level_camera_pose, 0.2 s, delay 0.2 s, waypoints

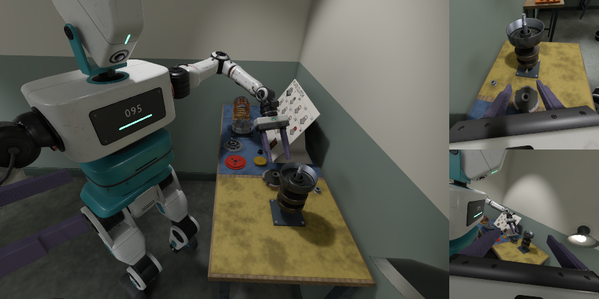R -229 247 199, 76 7 65, 65 -14 -75, 128. L 219 516 620, 19 71 -68, -96 0 -27, 67. Base. Camera 649, 1 61 79, 100 -1 0
R443562300576507565565486425128 L555629405519571432404500473067 B500500500

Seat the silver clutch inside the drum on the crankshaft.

R442562300576507565565486425128 L555642408516571431402500478067
